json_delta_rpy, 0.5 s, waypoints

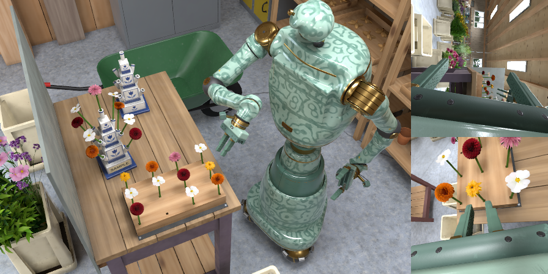R 467 -52 1042, 68 -1 -73, -14 -98 -13, 23. L 80 264 783, 97 15 17, -15 -13 98, 110. Base. Camera 1154 757 2330, -40 -53 -75, -78 63 -3

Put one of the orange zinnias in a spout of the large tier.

{"right": {"position": {"x": 24.4, "y": 87.5, "z": -47.0}, "rotation": {"roll": -3.9, "pitch": -3.4, "yaw": -7.0}}, "left": {"position": {"x": -0.1, "y": -0.2, "z": 0.1}}, "base": {"forward": 0.1, "left": 0.0, "turn_left": 0.0}}
